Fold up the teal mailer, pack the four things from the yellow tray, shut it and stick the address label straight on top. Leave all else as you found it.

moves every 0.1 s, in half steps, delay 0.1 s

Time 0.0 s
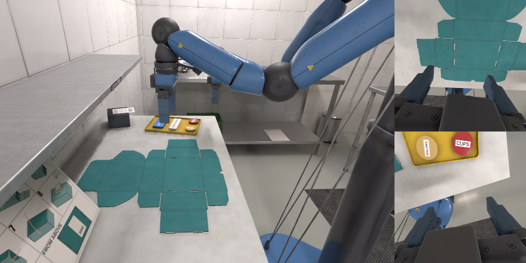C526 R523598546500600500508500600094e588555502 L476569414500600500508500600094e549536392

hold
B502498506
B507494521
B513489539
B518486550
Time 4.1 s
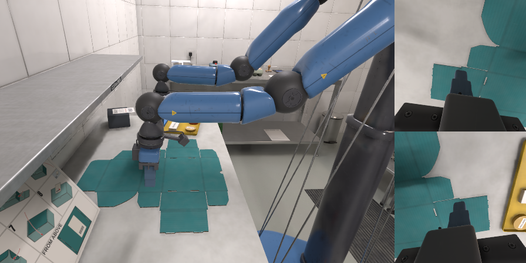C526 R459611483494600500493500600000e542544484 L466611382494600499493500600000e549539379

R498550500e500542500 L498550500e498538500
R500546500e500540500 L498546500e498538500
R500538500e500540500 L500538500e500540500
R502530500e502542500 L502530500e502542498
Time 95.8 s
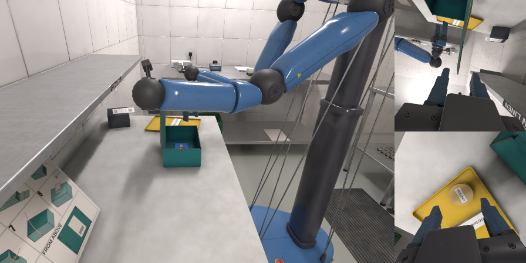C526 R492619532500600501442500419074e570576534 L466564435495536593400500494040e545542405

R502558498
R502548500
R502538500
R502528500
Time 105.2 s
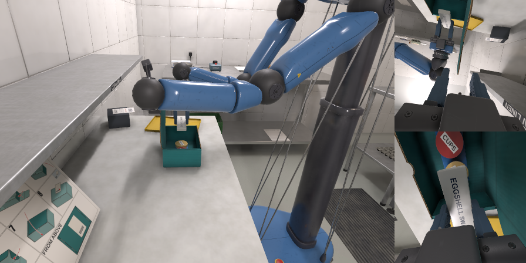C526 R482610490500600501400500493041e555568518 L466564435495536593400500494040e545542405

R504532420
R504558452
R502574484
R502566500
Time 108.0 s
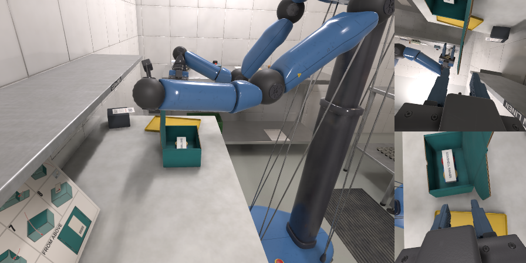C526 R473588519498578437401492493040e551567542 L466564435494536593400500494040e545542405

R439478504471502492500
R462486501482500496500
hold
hold
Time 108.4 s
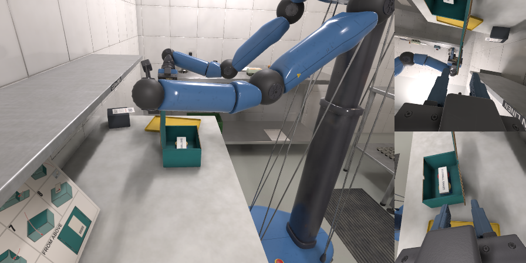C526 R462584520503566425400497494040e539557548 L466564435495536593400500494040e545542405

hold
hold
hold
hold
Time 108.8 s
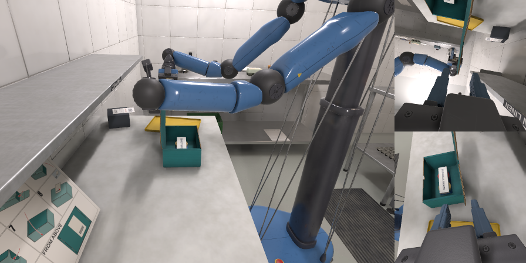C526 R463584520502566425400497494040e539557548 L466564435495536593400500494040e545542405

R498502500
hold
hold
hold
R505518476500506500500 L505510535501498504500
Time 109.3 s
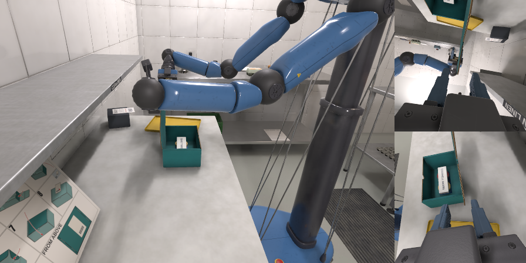C526 R462585520502566425400497494040e539557548 L466564435495536593400500494040e545542405

R506538456500510498500 L509522568501498508500
R506540456 L509524570499498506500
R502530466 L505518557499500504500
R499522474 L500516544
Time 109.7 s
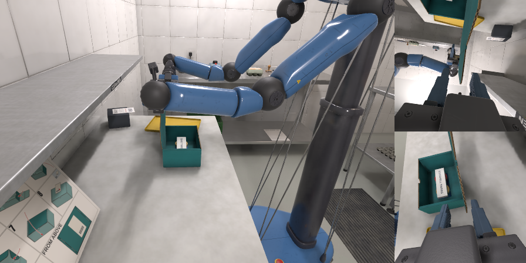C526 R463591513500566425400498499040e542560544 L467568446492536593400496493040e549549411

R499516480 L498512530
R499510490 L500506514
L499500504
hold
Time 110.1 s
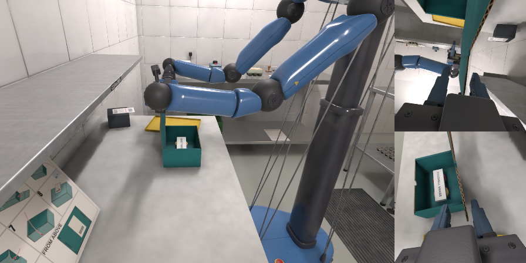C526 R463595509500566425400498499040e543561542 L467570453492536593400496493040e550551415

R502498500500500500460 L502498500500500500460
hold
L500500500
hold
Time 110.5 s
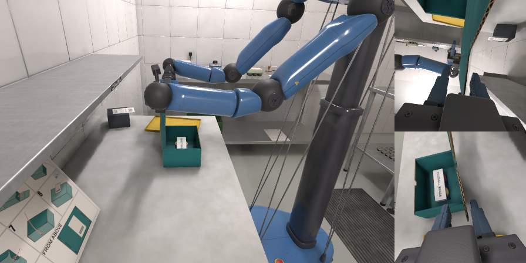C526 R463595509500566425400498499031e543561542 L467570453492536593400496493040e550551415

hold
hold
hold
hold
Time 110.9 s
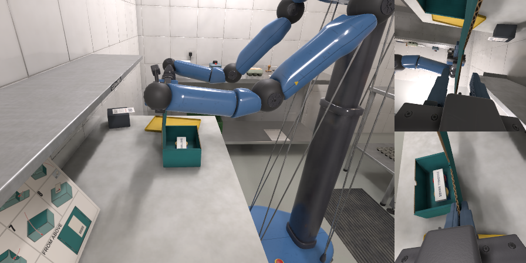C526 R463595509500566425400498499007e543561542 L467570453492536593400496493036e550551415

hold
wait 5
R502498498
hold
hold
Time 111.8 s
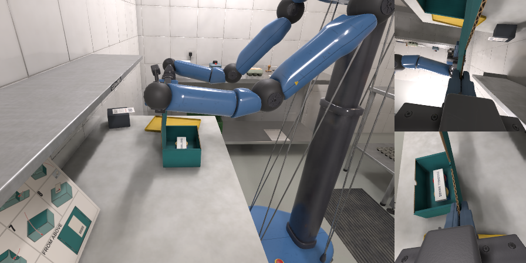C526 R463595509500566425400498499007e543561542 L467570453492536593400496493006e550551415

R500498500
hold
L502500500499500504500
L510502501499500526500
L518502500496498548500
L522506501497500556500
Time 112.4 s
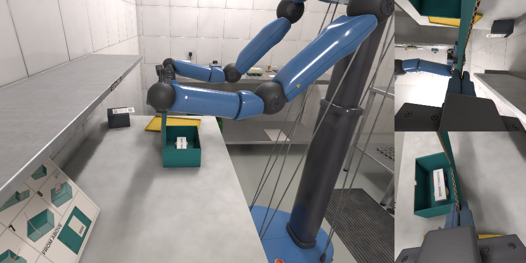C526 R463595509500566425400498499007e543561542 L468570453487536593402482493006e552553415

L520508501496500560500
L518512500496500560500
L516514502496500560500
L514518502496500560500
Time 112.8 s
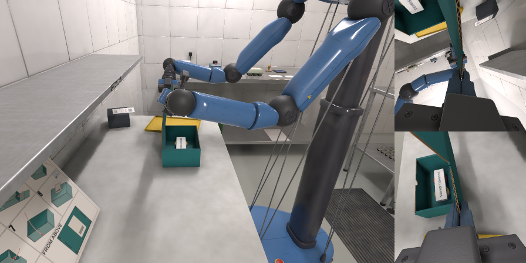C526 R463595509499566425400498499007e543561542 L473572453472529592419442494006e564564417

L512520502496500560500
L510522501494500560500
L508522501494498558500
L506524501494498558500
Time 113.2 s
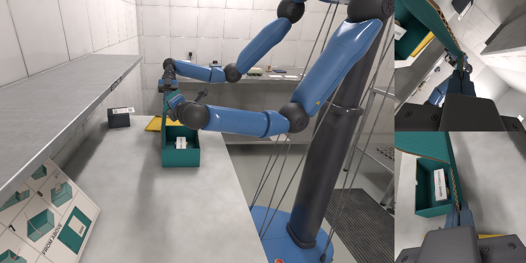C526 R463595509500566425400498499007e543561542 L475575454462517591453412497006e574570419

L506524501494500560500
L504526501496500558500
L500524500496500558500
L498524500494500558500
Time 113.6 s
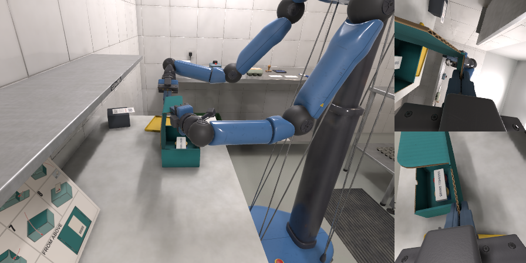C526 R463595509500566425400498499007e543561542 L477579454457501590496400499006e579572419

L496524501494500560500
L492522501494500560500
L492518501495498550500
L498504500499498506500
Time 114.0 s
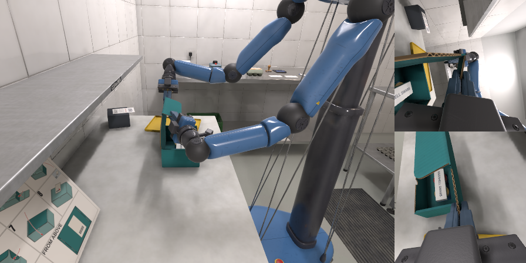C526 R463595509500566425400498499007e543561542 L476584454460487591535406502006e574570418

L504490501503500464534
L506488501502500468500
hold
L500500500500500498500
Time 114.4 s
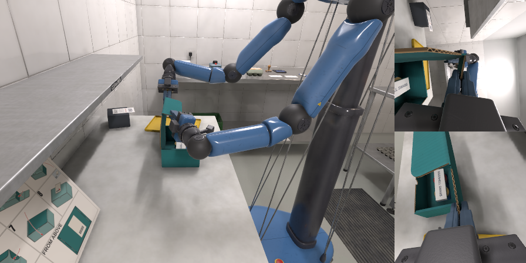C526 R463595509499566425400498499007e543561542 L476583454458491590527404502014e576571419

hold
hold
hold
hold
L518494458
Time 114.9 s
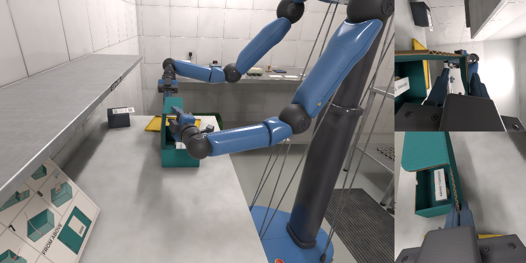C526 R463595509500566425400498499007e543561542 L476583454458491590526404502040e576571419

L531488421498502502500
L523490430484508514500
L508494455470514526500
L498498469463516533500
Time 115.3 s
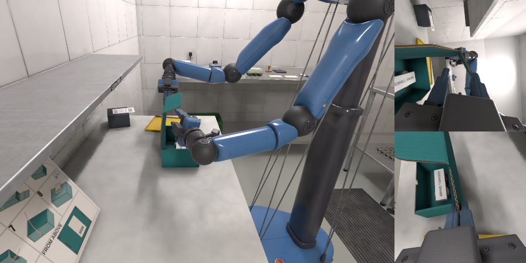C526 R463595509500566425400498499007e543561542 L480581442461494592531405507040e577571415

L493498475461518535500
L493498475459518533500
L493498473459518533500
L493498473461518535500
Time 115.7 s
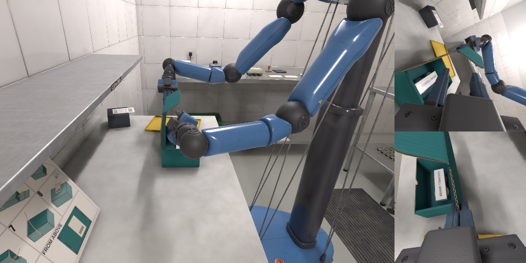C526 R463595509500566425400498499007e543561542 L479581436472513595555421527040e569566410

L493498473461518533500
L493500473461518533500
L493500473459518533500
L493500473459518533500
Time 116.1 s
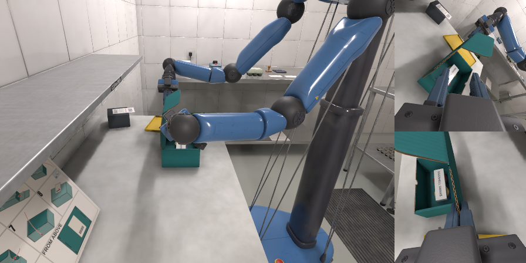C526 R463595509500566425400498499007e543561542 L478581429479535591578449537040e564561407

L493500475461518535500
L493500477461518535500
L490504483463518533500
L482518500470522526500
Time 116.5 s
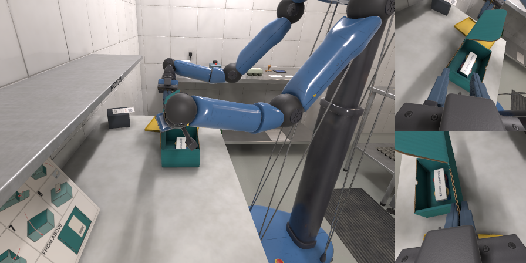C526 R463595509500566425400498499007e543561542 L476581424479556580592483536040e562560406

L473532519480526517500
L473546539489522509500
L475550551496516503500
L484542546500510500500
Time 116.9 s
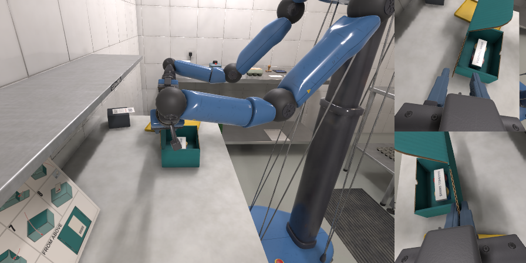C526 R463595509500566425400498499007e543561542 L471588427483566573598502520040e556556409

L492528531500504500460
L498512516
hold
L502500500
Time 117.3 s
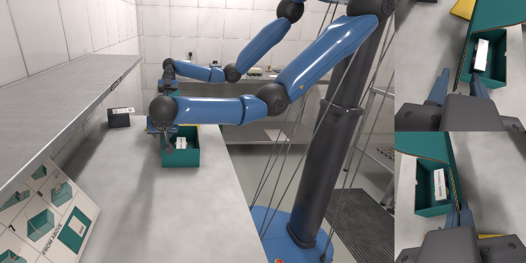C526 R463595509500566425400498499007e543561542 L468595435487566574599503515040e553554412

hold
hold
hold
hold
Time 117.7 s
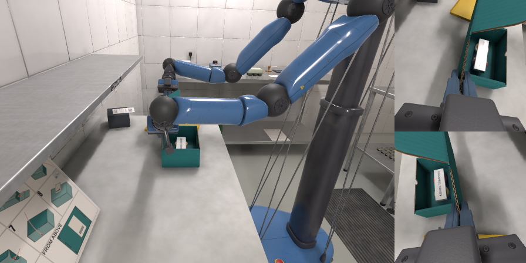C526 R463595509500566425400498499007e543561542 L468595435487566574599503515007e553554412

hold
hold
R508498499498518500500 L506500501500484500500
R514498498498536500500 L514500504500466500500
R523500497498546502500 L521500507502454500500
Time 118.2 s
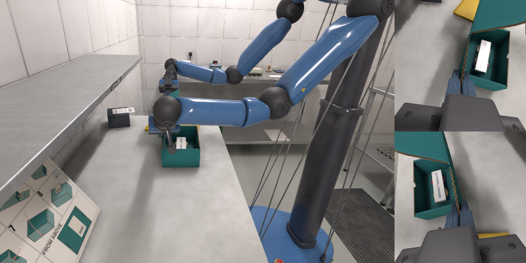C526 R464595509493566425400498508007e545563542 L469595435481566572597503523006e556556412

R523500495500550502500 L523500509502448498500
R521500491500552500500 L521500513502446498500
R520500486498554500500 L518502515502448500500
R518502484498554502500 L518502516502448502500
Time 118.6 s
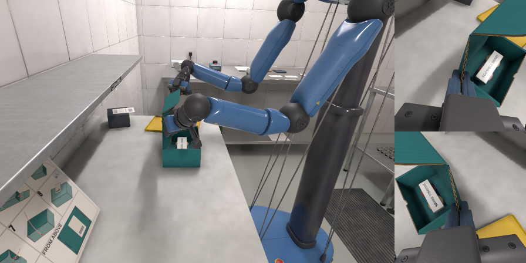C526 R469595508465566433411498545007e564574539 L473595436454566560581502559006e574570418

R518502484497552504500 L518502518501448504500
R518502484497552506500 L515502520503448506500
R518502482497554506500 L515504522503448506500
R517504480495554505500 L513504522503448506500
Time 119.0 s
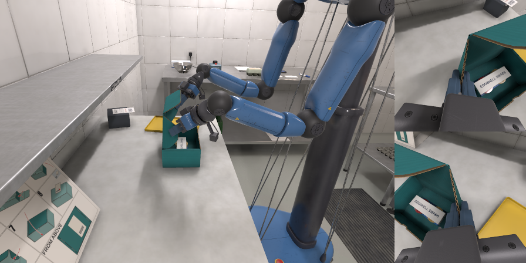C526 R473595505439563452436497577007e583579535 L477596440432563538551503586006e592577425

R515504480495554507500 L513506522503448506500
R513506479495554509500 L511506524503448508500
R513506479494552511500 L511508524503448510500
R513508478492550513500 L511510524504450515500
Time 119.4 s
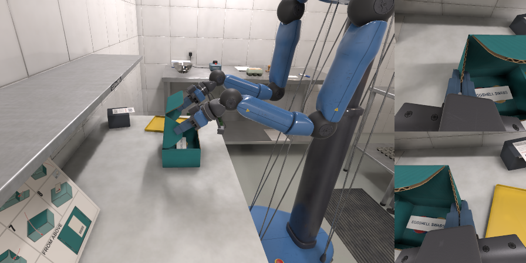C526 R476596501423559476468498595007e597580534 L480596444420559512517502599006e604580429

R511510479490548517500 L511512524506454519500
R516516488492532529500 L516518516504470529500
R521522497495512540500 L521524507499490538500
R522524499497500540500 L524526503497498540500
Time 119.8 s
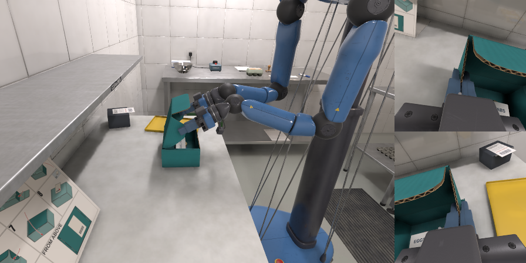C526 R480599498409541501502502600007e601580536 L483599448410541486483497599006e610580430

R520520501498498534500 L520524503498500534500
R516520500498500530500 L516524502498502530500
R510520499498498528500 L512526502496502528500
R508520501498498528500 L510526501497502526500
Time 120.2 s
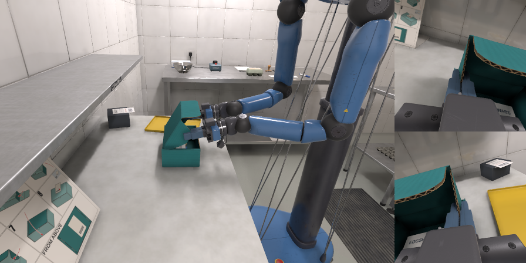C526 R484604498401516500500504600007e608580541 L487604448402516485484495599006e617580428

R508518501499498526500 L510524501497504526500
R506510499500498516500 L508518503498502516500
hold
hold
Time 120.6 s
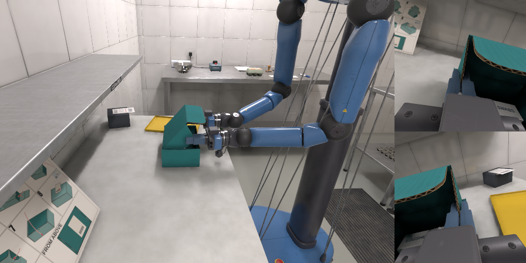C526 R485608498400501498498505600007e607580541 L488607448401501487487495599006e617580428

L502504500498502500500
R500498500
hold
L500504502500500500518
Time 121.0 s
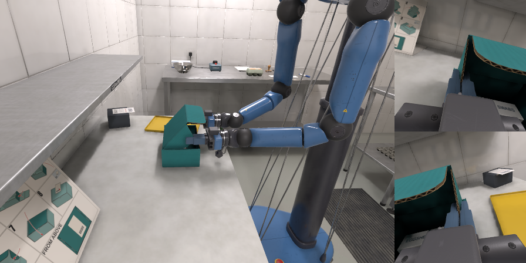C526 R485607498400501498498505600007e607580540 L488607448401500487487495599006e617580428

hold
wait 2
L500504500498500498500
L500500500
hold
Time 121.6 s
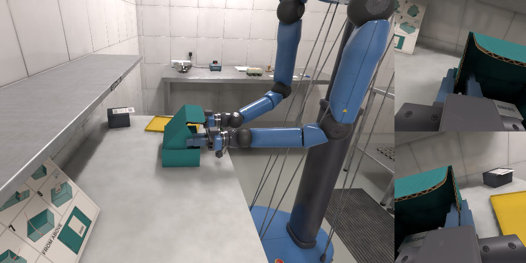C526 R485607498400501498498505600007e607580541 L489608449401501487487495599024e617580428

L508500497
L519500494
L547496494498500500500
L573490494494498497500
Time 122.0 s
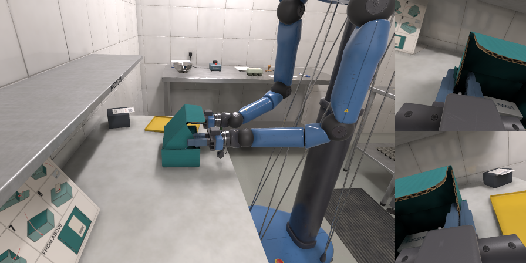C526 R485607498400501498498505600007e607580541 L491608448401501487487495599024e619580427

L564486488481494487500
L537482483467490477500
R500500500 L517478478457490472500
L512474473454490470528
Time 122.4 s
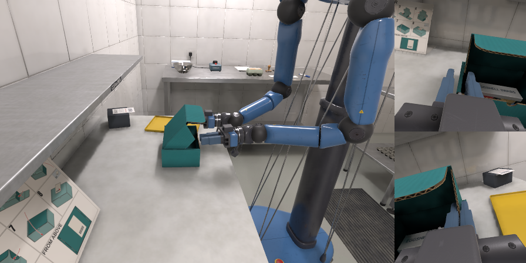C526 R486607498400501498498505600007e607580541 L503605445402509482483511598024e630579421

L509470475454494470500
L504466482456502470500
L500464488460512468500
L495464493464522469500
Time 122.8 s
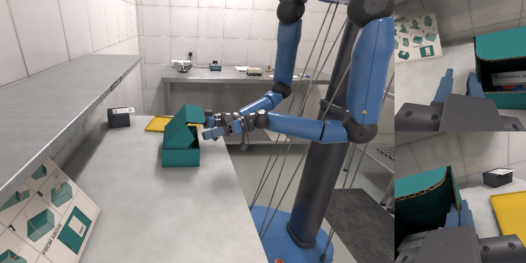C526 R486607498400501498498505600007e607580541 L505598440406523474487547587035e632578420

L492462499465528471500
L490462503468530470500
L487460504468530470500
L485458506468532470500
